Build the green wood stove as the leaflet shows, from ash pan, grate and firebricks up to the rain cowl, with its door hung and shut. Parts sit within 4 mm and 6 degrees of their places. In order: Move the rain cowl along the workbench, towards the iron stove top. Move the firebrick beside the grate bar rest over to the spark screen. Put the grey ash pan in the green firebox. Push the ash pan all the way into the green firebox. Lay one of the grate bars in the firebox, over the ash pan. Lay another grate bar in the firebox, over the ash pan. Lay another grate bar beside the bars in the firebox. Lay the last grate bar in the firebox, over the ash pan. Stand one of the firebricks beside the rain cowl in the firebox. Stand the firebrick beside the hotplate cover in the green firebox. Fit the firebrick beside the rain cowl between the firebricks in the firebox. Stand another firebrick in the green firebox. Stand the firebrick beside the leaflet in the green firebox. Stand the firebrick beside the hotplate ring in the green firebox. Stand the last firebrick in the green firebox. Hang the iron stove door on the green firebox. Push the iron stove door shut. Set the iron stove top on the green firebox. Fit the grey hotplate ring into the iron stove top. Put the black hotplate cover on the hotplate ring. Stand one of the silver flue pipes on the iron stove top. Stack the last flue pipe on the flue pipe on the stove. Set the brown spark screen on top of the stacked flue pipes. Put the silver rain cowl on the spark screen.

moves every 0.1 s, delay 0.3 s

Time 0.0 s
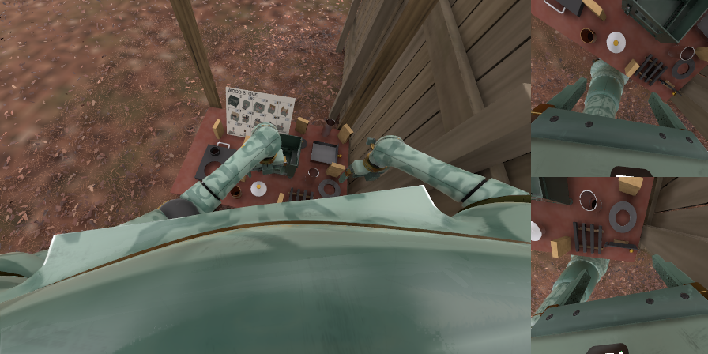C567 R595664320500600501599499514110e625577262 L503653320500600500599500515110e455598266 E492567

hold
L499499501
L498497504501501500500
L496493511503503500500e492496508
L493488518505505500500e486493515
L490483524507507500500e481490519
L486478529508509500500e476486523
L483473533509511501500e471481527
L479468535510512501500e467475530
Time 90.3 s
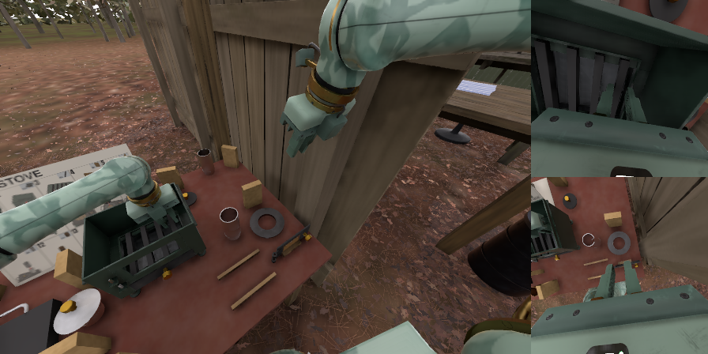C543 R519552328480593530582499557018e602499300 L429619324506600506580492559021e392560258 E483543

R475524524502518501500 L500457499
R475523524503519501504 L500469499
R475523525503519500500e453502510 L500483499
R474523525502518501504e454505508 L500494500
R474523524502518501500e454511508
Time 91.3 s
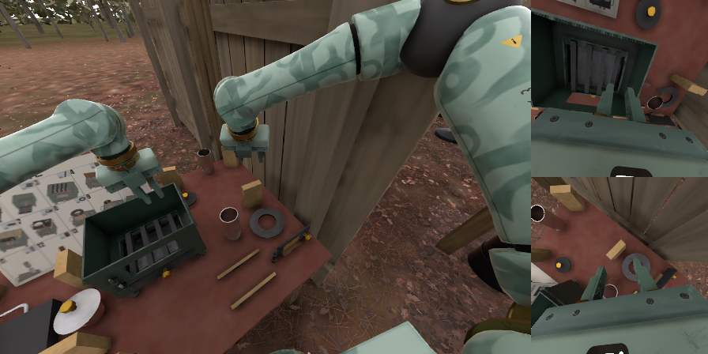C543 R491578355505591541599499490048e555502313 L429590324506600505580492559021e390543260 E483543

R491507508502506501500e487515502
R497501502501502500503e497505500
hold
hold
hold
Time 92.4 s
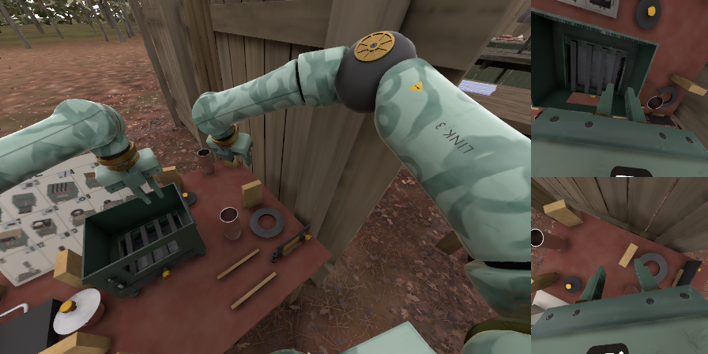C543 R483586363513590541595500469051e539513315 L429590324506600505580492559021e390543260 E483543

B505496544
B506494552
B508493560
B509493567
B509492573
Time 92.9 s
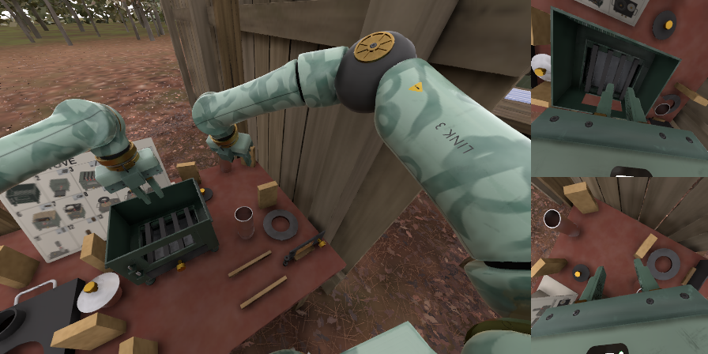C543 R483586363513590541595500469051e541513314 L429590324506600505580492559021e391543262 E483543

B510492577
B510491580
B510491582
B511491583
B511492581
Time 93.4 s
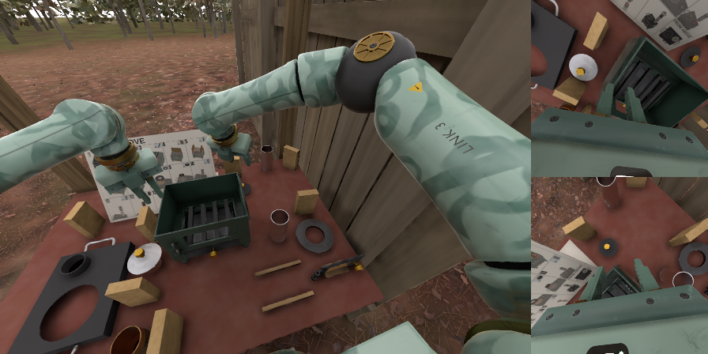C543 R483586363513590541595500469051e539513315 L429590324506600505580492559021e390543260 E483543

B510492579
B510492576
B509492571
B508493565
B507494558
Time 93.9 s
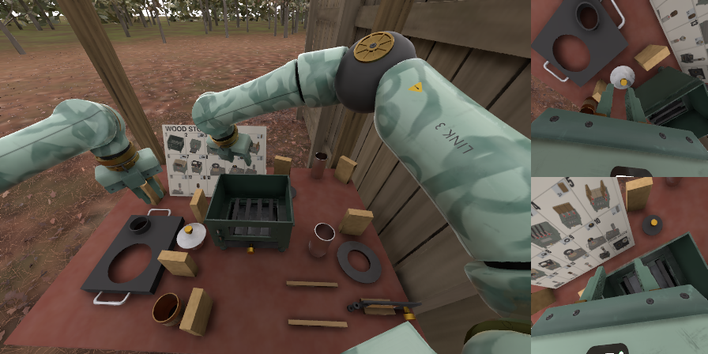C543 R483586363513590541595500469051e542513313 L429590324506600505580492559021e391543262 E483543

B506494550
B505495541
B504497531
B503498521
B502499511
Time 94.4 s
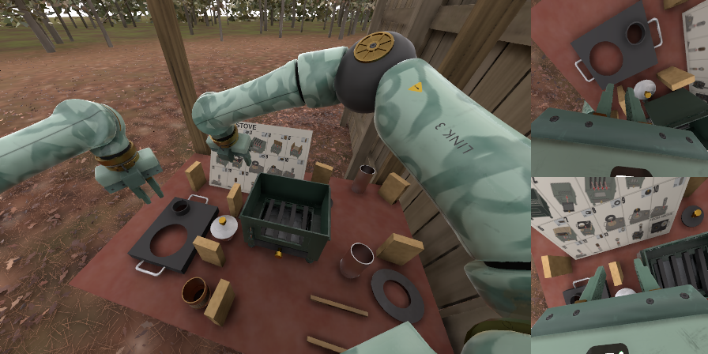C543 R483586363513590541595500469051e541513314 L429590324506600505580492559021e391543261 E483543

hold
hold
hold
hold
R501512498
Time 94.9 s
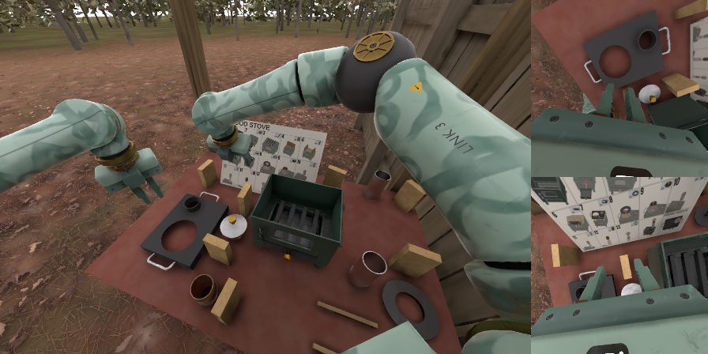C543 R483586363513590541595500469051e539513314 L429590324506600505580492559021e390543260 E483543

R502526497
R503540496e500524507
R504546496e502533509
R504542496e501528506
R503530497
R501514498
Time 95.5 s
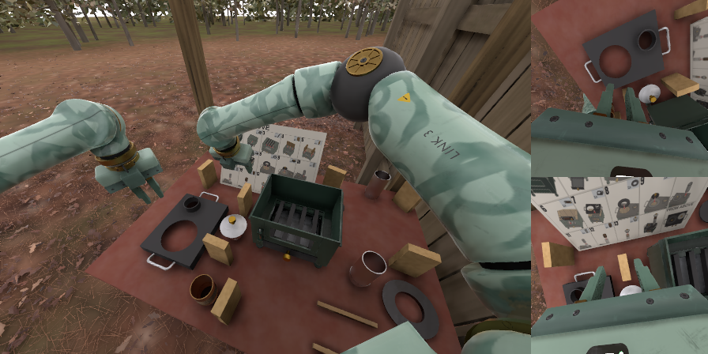C543 R483596362513590541595500469051e539519316 L429590324506600505580492559021e390543260 E483543

R500504499
hold
hold
hold
hold
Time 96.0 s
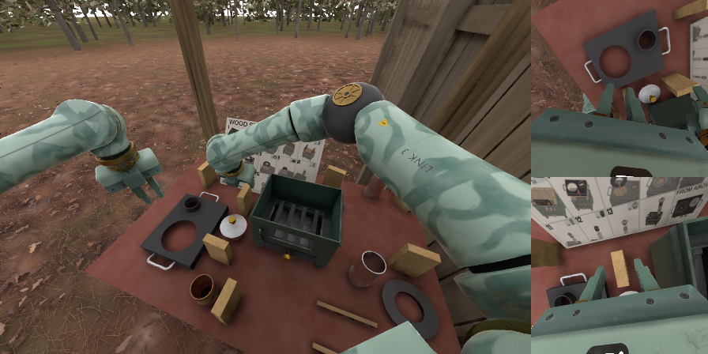C543 R484610361513590541595500469051e539528318 L429590324506600505580492559021e390543260 E483543

R500499499
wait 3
R498508499501501501500
R497517498e498515501
R498521498e500522502
R499518499e501518501
R500511500
hold
hold
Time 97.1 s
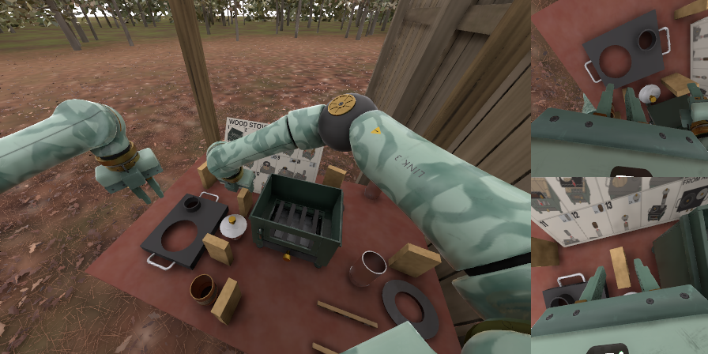C543 R484616360513590541595501468051e538533318 L429590324506600505580492559021e390543260 E483543

R500499499500500500460
R500499499500500500460
R500499499500500500460
R500499499500500500475
hold
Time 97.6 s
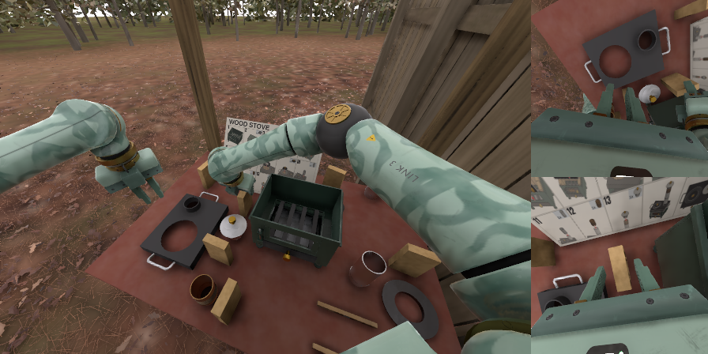C543 R483619361513590541595501468036e538536318 L429590324506600505580492559021e390543260 E483543

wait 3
R500489500
R500477500
R500464500
R500455499
R501449500
R500446500
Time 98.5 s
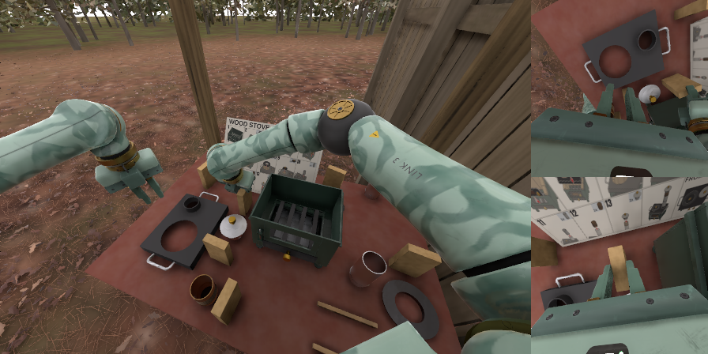C543 R483616360513590541595501468025e538533318 L429590324506600505580492559021e390543260 E483543

R500444501
R501444500501499500500
R503445500501495500500
R507447500501490500500
R514454499500481501500
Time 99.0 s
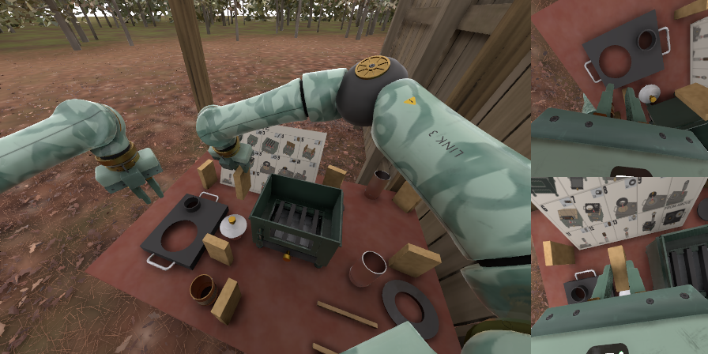C543 R483589360513590541595501468025e542518317 L429590324506600505580492559021e390543260 E483543

R519465498500473501500
R522477498500470500500
R523487497500469500500
R522495496500469500500
R522499495500469500500e544516499
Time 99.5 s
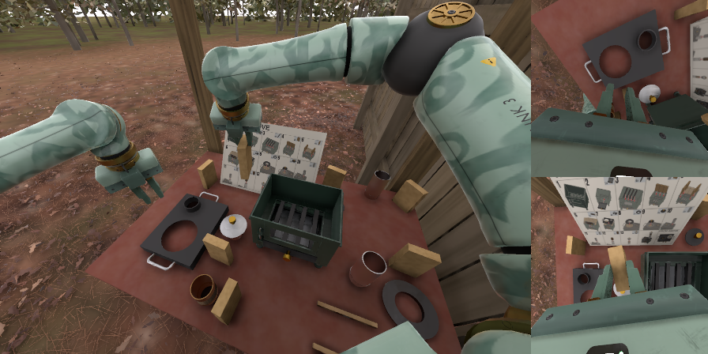C543 R489565360501590543600502495025e558508316 L429590324506600505580492559021e390543260 E483543

R522501495500469500500e542518497
R523501494500469500500e539521495
R523500494500469500500e537520493
R523500494499469500500e530518493
R522500494500469500500e527517492
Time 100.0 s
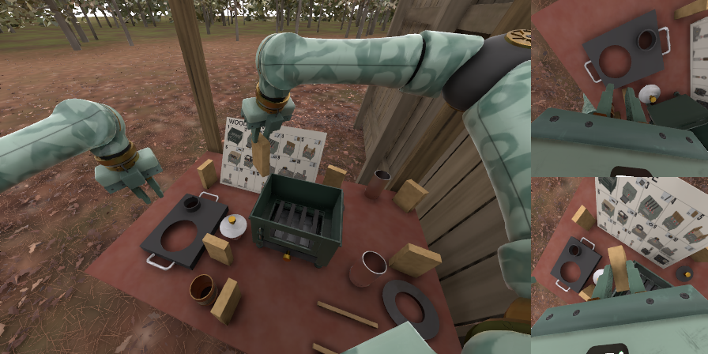C543 R500563358477590537587501550025e582515316 L429590324506600505580492559021e390543260 E483543

R522501494500470500500e522517493
R517500495500477500500e516512494
R512499497500484500500e509506496
R506498498500491500500e504502498
Re502501499
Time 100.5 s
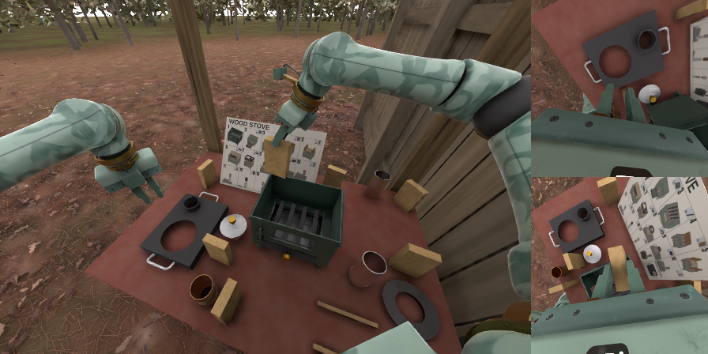C543 R513564355461590519546501589025e598525313 L429590324506600505580492559021e390543259 E483543

hold
hold
R502504500501501501500
R503511501502501501500
R503516501
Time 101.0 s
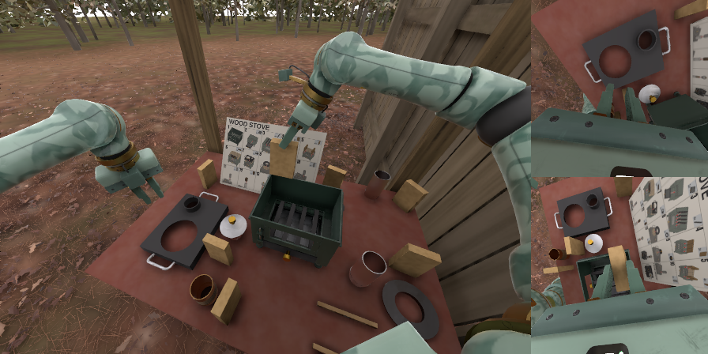C543 R516564355459590512531501595025e600527312 L429590324506600505580492559021e390543260 E483543

R501518500
R500522499
R500526500501500500500
R500531500
R499534500501500501500
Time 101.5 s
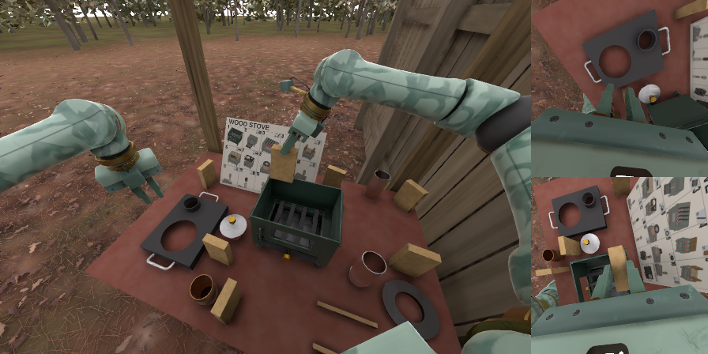C543 R517571356458590514532500595025e602531312 L429590324506600505580492559021e390543260 E483543

R499530500501500501500e502512499
R500522500e500508500
R500517500e500507500
R500515500e498507501
R500514500e499506500
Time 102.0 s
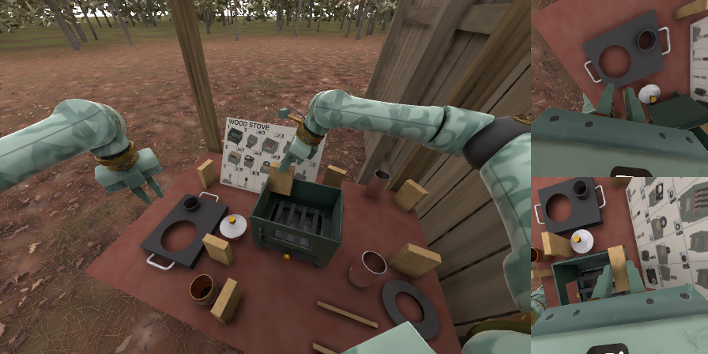C543 R516588356458589516532499595025e602538312 L429590324506600505580492559021e390543260 E483543

R500512499
R500507499
hold
hold
R500500499499500500515
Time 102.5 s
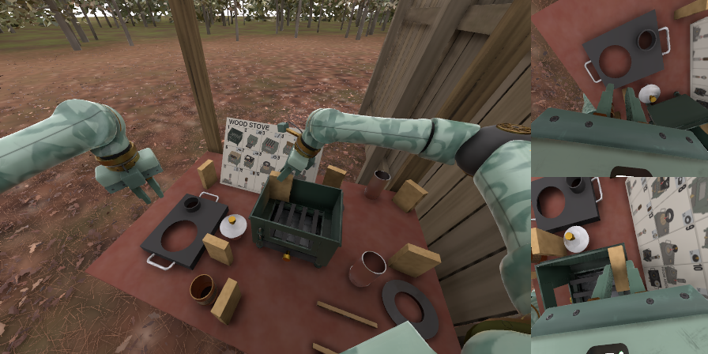C543 R516597357458589516532499595025e602542312 L429590324506600505580492559021e390543260 E483543

R500498499499500500511
R501488499500501500500
R505477502500504500508
R516477510499514499500
R529482517498525497508
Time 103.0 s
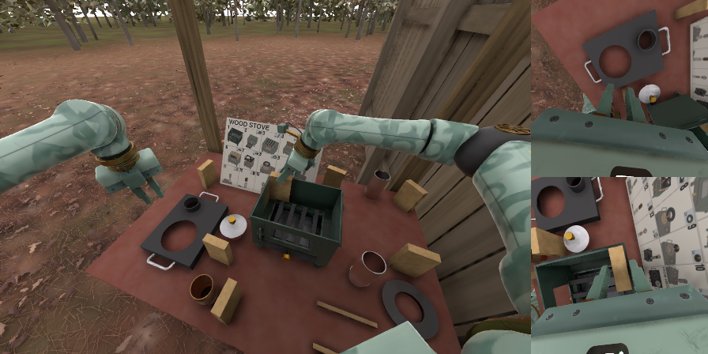C543 R516597357458589515533499595036e602542312 L429590324506600505580492559021e390543260 E483543

R536486520497530497500
R538487521497532497507
R537488521497532496500
R537489521497532496508
R538488520496532497500
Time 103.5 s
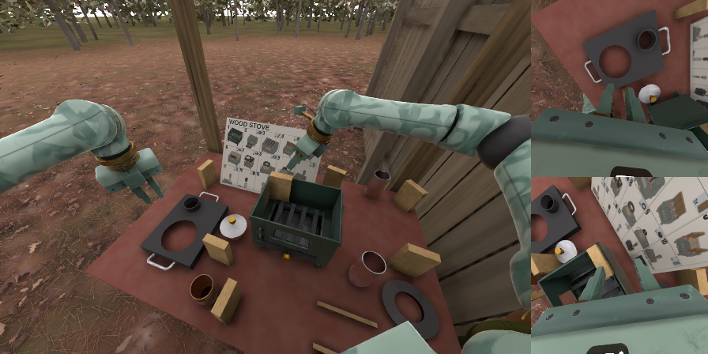C543 R529587364468591526565501576059e606536310 L429590324506600505580492559021e390543260 E483543

R539488520496532498508e499485499
R538488519496532498500e496485501
R537488518496532498507e495489502
R536488518496532499500
R536487519496532500508
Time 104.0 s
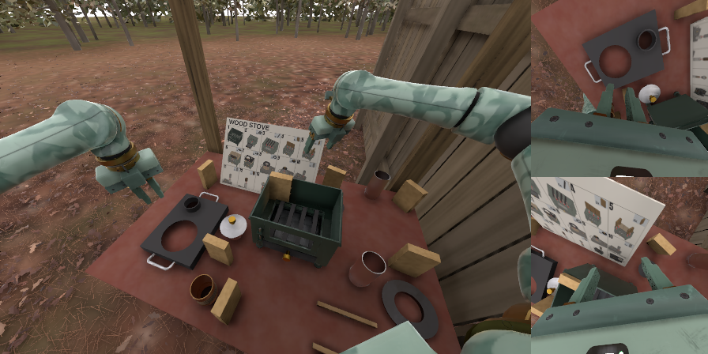C543 R549581376490594532596501527075e607531308 L429590324506600505580492559021e390543260 E483543

R537487518496532500500
R536491517496532500506
R532500515497528500500
R527511513498523500500
R518522508498515499500
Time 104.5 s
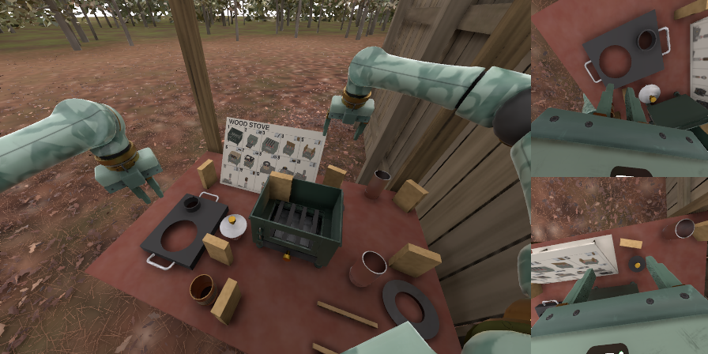C543 R567575384506597525596501473090e603525310 L429590324506600505580492559021e390543260 E483543

R508529503499508499500
R503533501
R501533500
R500529499
R500523499
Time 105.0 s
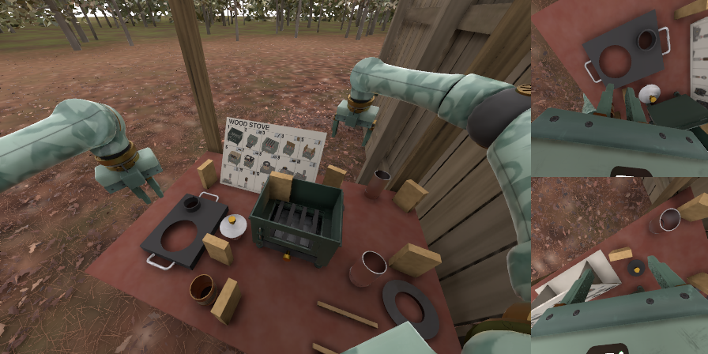C543 R578584390513598516580499440096e598528313 L429590324506600505580492559021e390543260 E483543

R500513499
hold
hold
hold
R498507499501500501500
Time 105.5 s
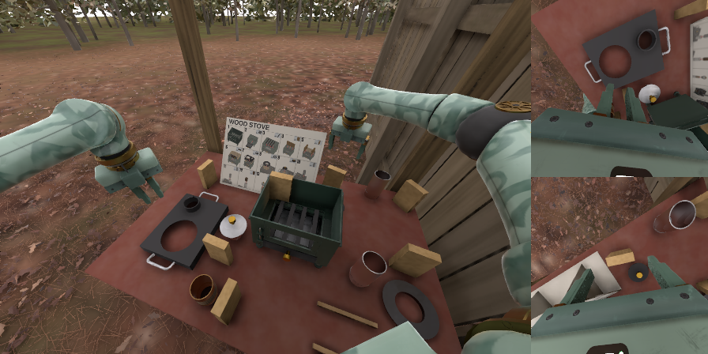C543 R578596390514598517580499440096e598534314 L429590324506600505580492559021e390543260 E483543

R497515499501499502500
R498524499e500508499
R500530499e497510502
R500533499
R500533499
R500529500
